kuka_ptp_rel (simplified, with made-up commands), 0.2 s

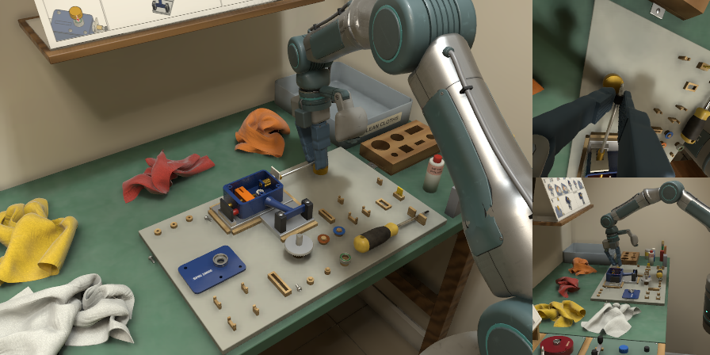R joints 22 51 71 -4 70 -104, 608 -256 52, -22 2 -98, -97 12 22, 11. Torso joints 113. Base. Camera 13 436 695, 59 -53 -60, -66 -75 0

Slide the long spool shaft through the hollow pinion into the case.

PTP_REL {A1 -0.97, A2 -0.41, A3 0.79, A4 0.20, A5 -0.32, A6 0.90}
GRIP(7.6)
